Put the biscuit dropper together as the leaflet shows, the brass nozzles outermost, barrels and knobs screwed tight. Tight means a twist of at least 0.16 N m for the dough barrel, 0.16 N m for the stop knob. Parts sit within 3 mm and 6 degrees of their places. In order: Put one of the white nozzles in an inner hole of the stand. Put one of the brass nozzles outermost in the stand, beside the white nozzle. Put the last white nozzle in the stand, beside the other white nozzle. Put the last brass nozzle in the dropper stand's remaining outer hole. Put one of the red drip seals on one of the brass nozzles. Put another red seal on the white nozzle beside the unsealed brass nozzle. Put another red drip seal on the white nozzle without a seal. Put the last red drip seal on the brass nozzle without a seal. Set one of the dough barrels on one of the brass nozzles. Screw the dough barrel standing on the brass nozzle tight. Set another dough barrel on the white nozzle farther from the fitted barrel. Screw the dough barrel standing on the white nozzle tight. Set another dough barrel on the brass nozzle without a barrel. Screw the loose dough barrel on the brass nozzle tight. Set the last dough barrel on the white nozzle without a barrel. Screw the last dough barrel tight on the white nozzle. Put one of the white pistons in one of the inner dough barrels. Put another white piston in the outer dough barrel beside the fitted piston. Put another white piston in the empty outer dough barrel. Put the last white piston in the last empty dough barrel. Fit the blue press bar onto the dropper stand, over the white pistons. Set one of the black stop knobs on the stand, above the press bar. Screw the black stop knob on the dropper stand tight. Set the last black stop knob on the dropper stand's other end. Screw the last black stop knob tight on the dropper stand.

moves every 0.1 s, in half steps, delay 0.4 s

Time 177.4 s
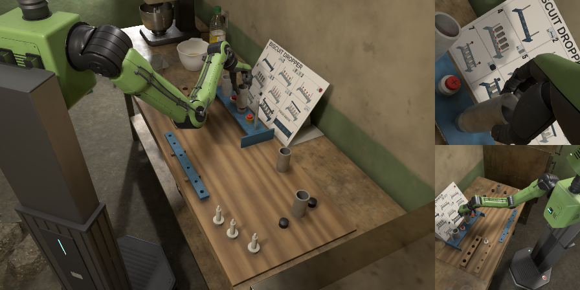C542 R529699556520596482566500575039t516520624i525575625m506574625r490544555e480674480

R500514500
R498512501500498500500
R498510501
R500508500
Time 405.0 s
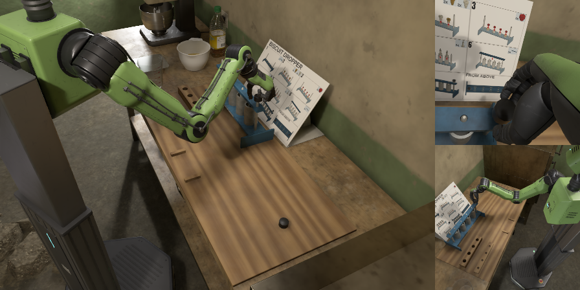C542 R541687526490599510599508515038t515520624i524573625m506574625r490540564e482671465

R486504500459404452500t500504500i500495500m500494500
R487504499466414449500t500504500i500495500
R491504499479448465500t500504500i500495500m500495500
R497502501494488491500t500503500i500500499m500496500
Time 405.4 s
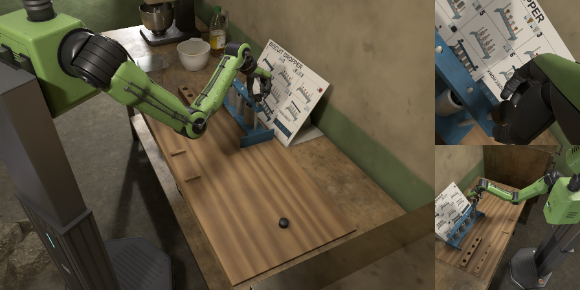C542 R541687526519595475565507576038t515520624i524574625m506574625r490540566e478673466

R506498502514534523500t500503500i500500499m500501500
R511496502527572546500t500503499i500496499m500498499
R513496499537590550500t501511497i499492499m500494497r500500498
R511496498541596543500t502518495i499490498m500490497r500500497
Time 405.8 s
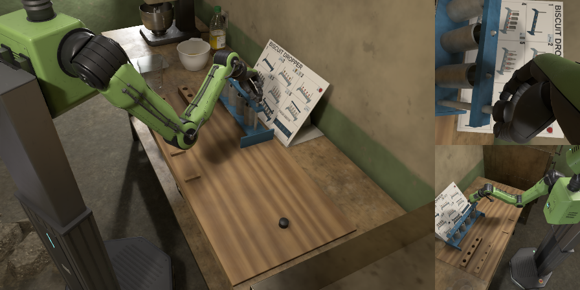C542 R540687526556579476524512596029t515525624i524570626m506569625r490540566e473678462

R509496494547600535500t503519495i499491498m500491497r500500497
R506496490548600529500i499491498r500500497
R505498489550600523500r500500497
R502500489551598521500t502514496i498493498m500493498r500500498
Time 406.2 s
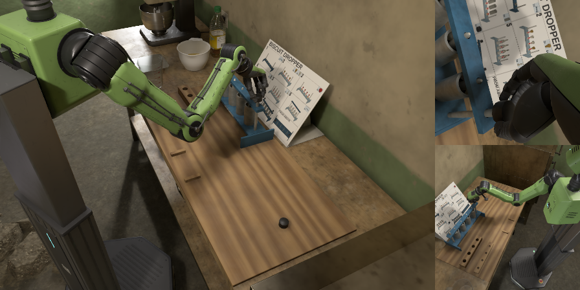C542 R541688526517596476567507574025t514526624i524567625m506567624r490540565e480672467

R499502490548600521500t500505499i499498500m500498500r500500501
R498502492543594523500t500499500i500501500m500501500r500500502
R499502494525560516500t500498500i500502500m500502501
R498500499507516504500t500498499i500503499m500503500
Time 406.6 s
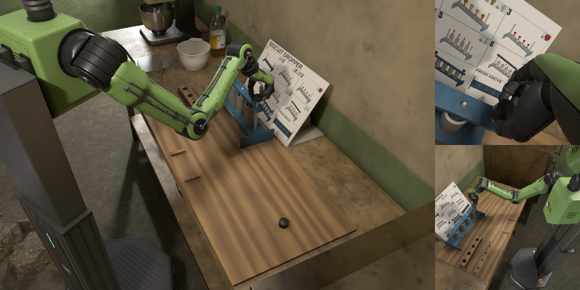C542 R541687526491599506598508521024t515527624i524566625m506566624r490540561e482671465

R500498504485462490500t501497500i500504500m500504500
R501498510465420480500t501496500i500504500m500505500r500500502
R500498512455404478500i500503500
R497498512451402480500t501498500m500502501r500500502
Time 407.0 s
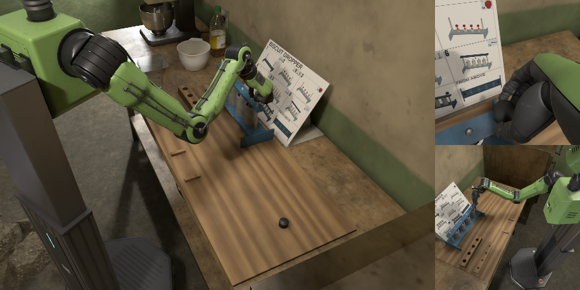C542 R541688525492591540591523464029t513524624i524568625m506568624r490540562e481672463

R495498511450400477500r500500502
R494500510451400473500
R491502506454402468500
R488502504456402462500t500504500i499497500m500496500
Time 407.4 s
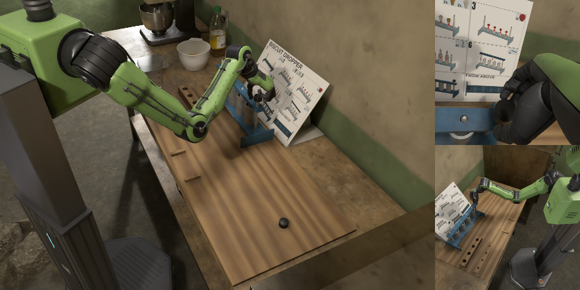C542 R541687526491599510599508515038t514520624i524573625m506573625r490540564e482671465

R487504501459404452500i499496501m500495500
R487506501466414449500t500504501m500495500
R491504499478448467500t500503500i500495500m500495500
R496502500491480487500t500504500i500498500m500496500
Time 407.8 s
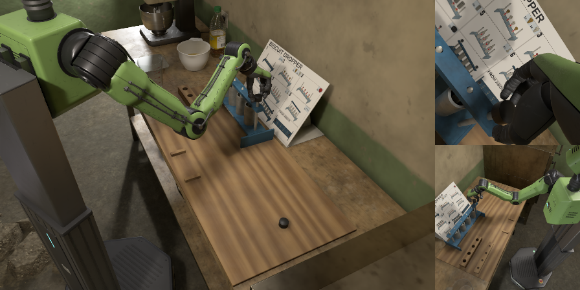C542 R541687526513597478572506570038t515520624i524573625m506574625r490540566e480672467

Ri500496499m500498499
Rt501511497i499492498m500495497r500500498
Rt501518495i499489497m500492497r500500497
Rt502519494m500492497r500500497
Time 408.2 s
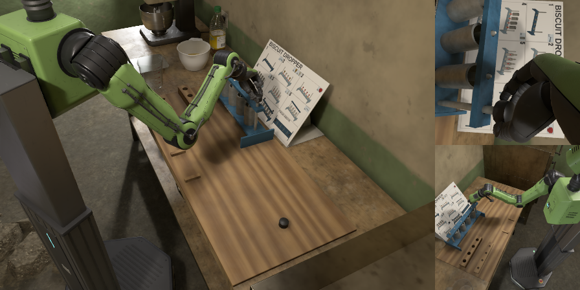C542 R540687526557579476523512596029t515525624i524570626m506568626r490540566e473678462

R503498499507520514500t501519494i499488497m500491497r500500497
R507494500522556536500r500500497
R512494500535584549500r500500497
R511494498539596547500t502518495r500500497
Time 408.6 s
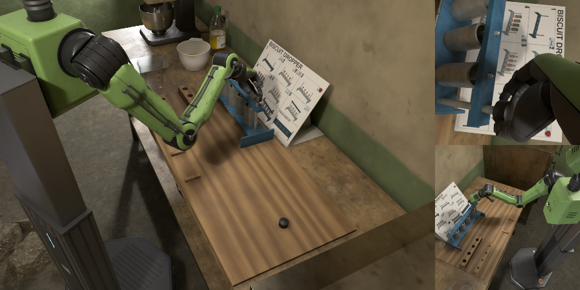C542 R540688526557579476523512597026t515527624i524568625m506566625r490540564e473678462

R509496494543598540500
R508498491546600532500t504518495i498491498r500501497
R505498489548600526500
R502500489551598521500t504517496i498492498m499493498
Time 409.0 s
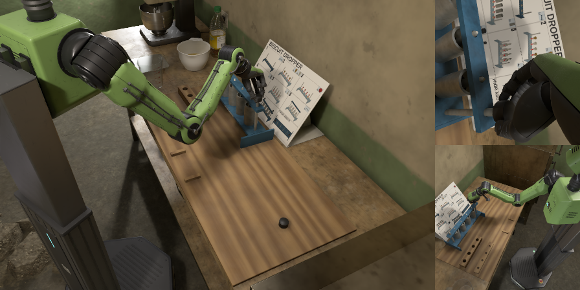C542 R541688526529592474554507584024t514527624i524567625m507566625r490540560e478674466

R499502490551600521500t501508498i499495499m500496499
R498502489547600523500t499500500i500499500m501500500r500499501
R497502493535578520500t499499500i500501500m501501501
R498500499517540511500t499498499i500502499m500503500
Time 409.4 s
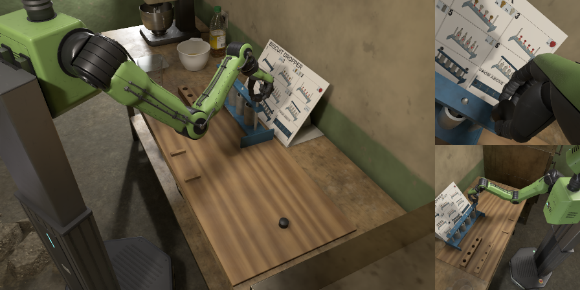C542 R541687526493600500595507529024t515527624i524567626m507566624r490541557e482671466

R499500502494488498500t500498499i500504499m500504500
R500498507474438485500t501496500i500506500m500505500r500500502
R501496510459410478500i500504500r500500505
R500496512452402479500r500499506
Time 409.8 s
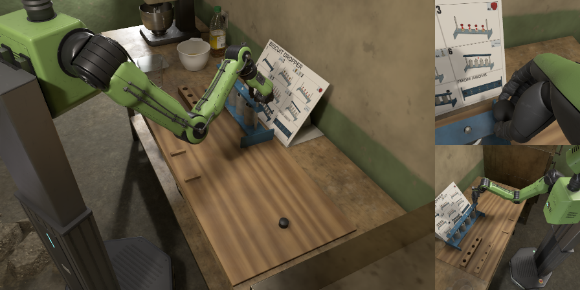C542 R541688525492591540590523464029t514524624i524568626m507568625r490540557e481673462

R497498512449400479500m499501501r500500505
R494500513451400476500r500500503
R492502509453400470500r500501502
R490502505456402465500
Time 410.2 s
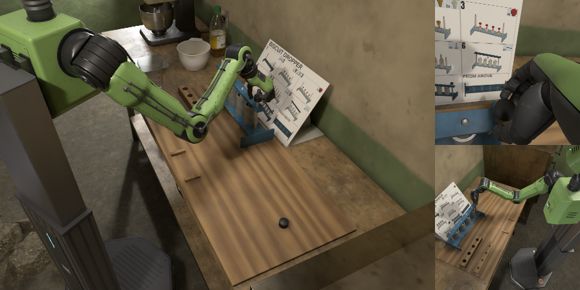C542 R541687525489598515599510506037t514521624i524574625m507573625r490540561e482672464

R487504501459404457500t500505500i500495500m500494500r500500501
R486506500461406449500
R488504500470428457500i500495500m500494499
R494502501485466479500t500504500i499500500m500496500
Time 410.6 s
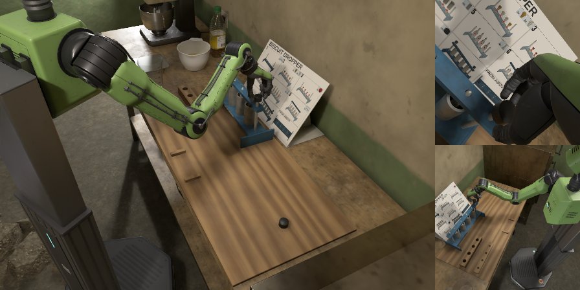C542 R541687526513597478571506570038t515520624i524574625m506574626r490540565e479673467

R502500501505510508500m500499500
R509496501522556536500t501500500i500498500
R512496500535584549500t501507498i500494499m500496498r500500499
R513496499539594547500t502514496i499491498m500491496r500500497
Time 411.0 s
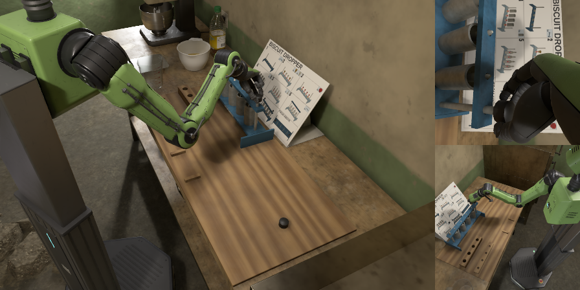C542 R540687526556579476524512596029t515525624i524570626m506568626r490540566e473678462

R510496495542598539500t502519494i499491497m500490496
R508496491546600532500i499492498r500500497
R504498491550600525500t503518495i499492498m500490497r500500497
R502498489551598521500
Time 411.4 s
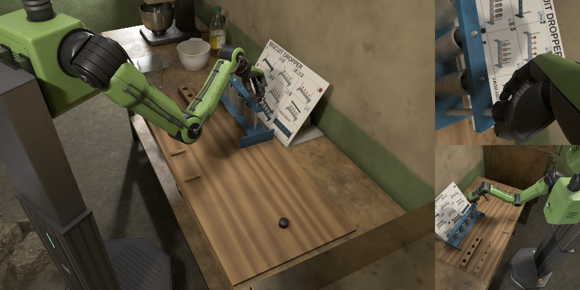C542 R541688526523594475561507579026t514526624i524568625m506567625r490540565e479673467

R500500488551600521500t501509498i499496499m500495499r500500499
R499502490547602523500t500500499i500501500m499500500r500500502
R497502493535578520500t500499500i500502500m500502500
R497500498515538510500t500498500i500503500m500503500
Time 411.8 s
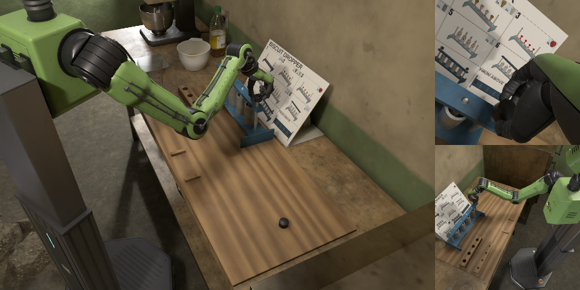C542 R541688526491599506598507521024t514527624i524567625m506567624r490540561e482672464

R499498502494488498500t501498500i500504500m500504500
R502498508474438485500t501498500
R501498510459410478500t501498500i500502500m500502500
R500498512452402479500t500498500i500502500m500502500r500500502
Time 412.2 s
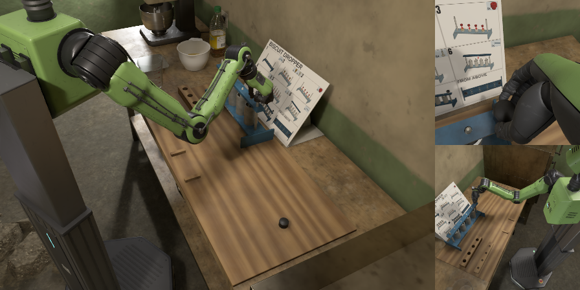C542 R541688525492592539592522467028t513525624i524568625m506568624r490540562e481673462

R498498511449400479500t500498500m500502501
R494500510451400476500t500498500r500500502
R492500509453400470500
R490502505456402465500i499500500r500500501
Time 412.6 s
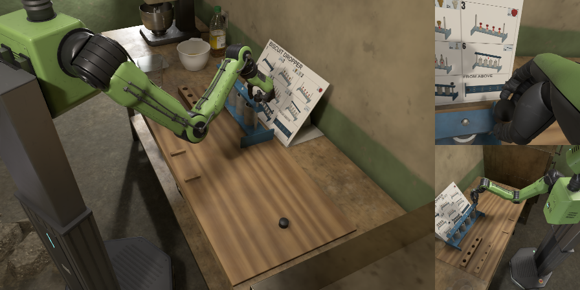C542 R541688525489598515599510506034t515522624i524572625m506572624r490540563e482672464

R488504504459404457500t501504500i499496500m500495500r500500501
R486506500461406449500
R488504500470428457500i500496500m500495500
R493502500485466479500t500503501i500496500m500495500
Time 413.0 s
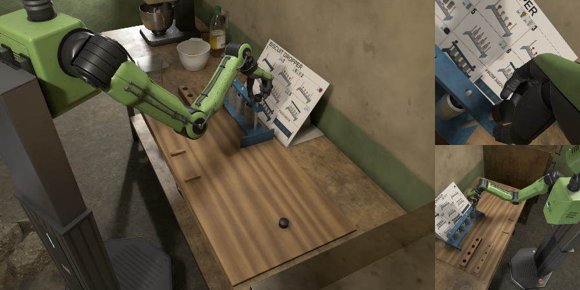C542 R541687526513597478571506570038t514521624i524573625m506574625r490540565e479673467

R502500501505510508500i500501500m500499500
R509498501522556536500t500503500i500501500
R513496499534584551500t500504499i500497500m500497499
R513494499539594547500t501511497i499492499m500493498r500500498
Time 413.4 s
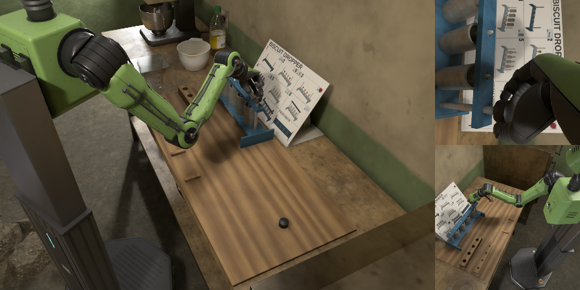C542 R540688526554581475527511596031t515524624i523570625m506569625r490540566e473678462

R510496495543598540500t502518495i499490498m500489497r500500497
R507496493546600532500t503519494m500490496r500500497
R504498491550600525500t503519494i499491497m500490496r500500497
R502498489551598521500t503518495m500490497r500500497
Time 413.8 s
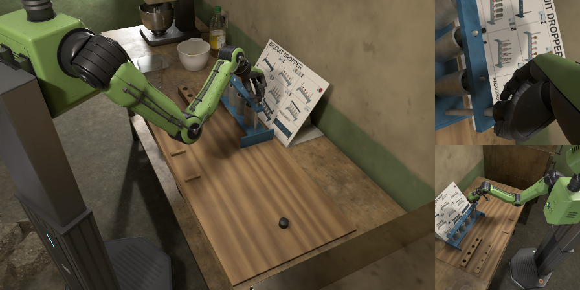C542 R541688526522594474561507579027t514526624i524569626m506568625r490540566e479673467

R499500490551600521500t501509498i500496499m500495499r500500499
R498502492547600523500t499500500i500501501m500500501r500500502
R497502493535578520500t500499500i500502501m500502501
R498502499517540511500t501498500i500504500m500503501
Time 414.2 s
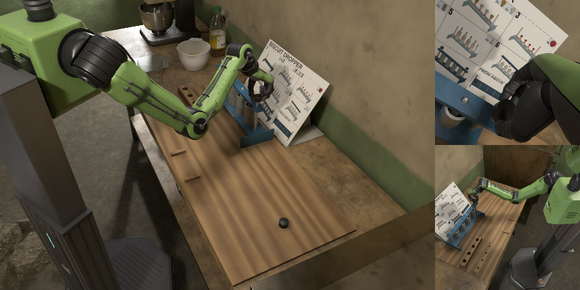C542 R541688526491599506598507520024t515527624i524567625m506566624r490540562e482672464

R500500504494488498500t501498500i500504500m500504500
R500498507474438485500t501496500i500505500m500505500r500500501
R501498510459410478500i500503500m500505500r500500502
R500498512452402479500
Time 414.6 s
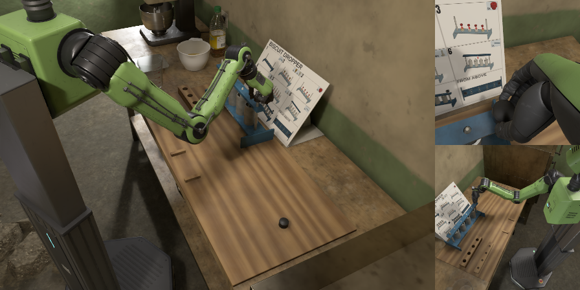C542 R541688525492591540590523464029t513524624i524569626m507568625r490540563e481673462

R497498512449400479500t501499500m500501500
R493500510450400475500r500500501
R492500509453400470500
R488502507456402465500
